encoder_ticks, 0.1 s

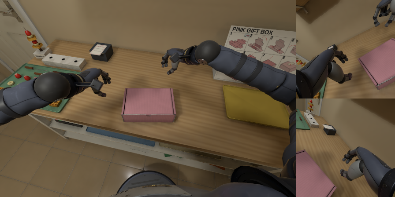R joints 62 54 -63 114 49 -56 49, 578 -164 191, 16 22 -96, 95 23 21, 28, tips 15 25 124, 24 69 126, 6 68 125, -10 40 66, -21 39 60. L joints 65 54 -71 131 38 -67 69, 495 116 193, 17 -21 -96, -96 21 -21, 44, tips 15 -18 124, 24 -76 125, 6 -76 125, -10 -40 66, -21 -39 60. Torso joints 720. Base. Head -8 54. Camera 123 -11 602, 58 -8 -81, -14 -99 0
2748,2666,1329,3341,2602,1406,2610,28,15,25,124,24,69,126,6,68,125,-10,40,66,-21,39,60,2782,2668,1242,3541,2475,1285,2836,44,15,-18,124,24,-76,125,6,-76,125,-10,-40,66,-21,-39,60,720,0,0,2048,1957,2663

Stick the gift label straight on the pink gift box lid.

2749,2662,1328,3338,2601,1404,2610,28,15,25,124,24,69,126,6,68,125,-10,40,66,-21,39,60,2781,2670,1242,3540,2476,1289,2835,44,15,-18,124,24,-77,126,6,-76,125,-10,-40,66,-20,-39,60,720,10,0,2114,1956,2663
